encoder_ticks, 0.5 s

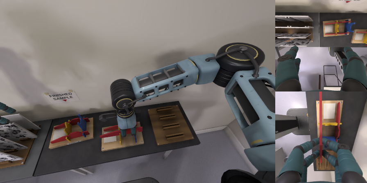R joints 98 21 -103 116 -87 78 -85, 342 -8 165, -1 -1 -100, 100 0 -1, 0, tips 19 -8 130, 19 7 130, -19 7 130, -19 -8 130. L joints 149 88 -129 110 -81 108 -67, 381 425 315, 0 0 -100, 0 -100 0, 112, tips 19 66 131, 19 -66 131, -19 -66 131, -19 66 131. Torso joints 719. Base. Head -10 48. Camera 131 -10 630, 66 -12 -74, -17 -99 0
3163,2283,876,3369,1054,2937,1075,0,19,-8,130,19,7,130,-19,7,130,-19,-8,130,3741,3044,582,3299,1127,3276,1286,112,19,66,131,19,-66,131,-19,-66,131,-19,66,131,719,0,0,2048,1935,2593

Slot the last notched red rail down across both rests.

3093,2244,813,3326,962,2872,1090,0,19,18,114,19,-31,101,-19,-31,101,-19,28,102,3741,3045,582,3299,1127,3276,1286,112,19,66,131,19,-66,131,-19,-66,131,-19,66,131,720,0,0,2048,1935,2593
